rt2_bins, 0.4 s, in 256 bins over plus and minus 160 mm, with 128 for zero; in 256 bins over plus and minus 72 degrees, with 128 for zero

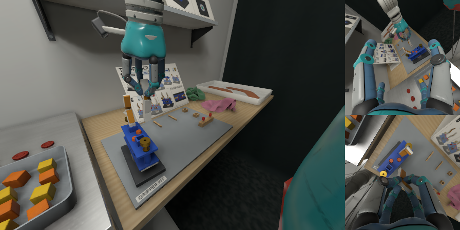R 388 -194 1109, 24 -3 -97, -13 -99 0, 11, tips 0 -12 123, 12 0 121, 0 13 123, -12 0 122. L 419 93 1265, 1 -89 -46, -100 -1 0, 126, tips 0 73 123, 73 0 123, 0 -73 123, -73 0 123. Base. Head -42 28. Camera 144 -61 1184, 66 -59 -47, -67 -74 0

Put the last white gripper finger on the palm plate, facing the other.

0 116 154 116 128 129 127 254 128 128 128 128 128 128 128 128 128 128 128 128 128 128 128 128 128 128 0 128 128 128 128 128 128 128 128 128 128 128 128 128 128 128 128 128
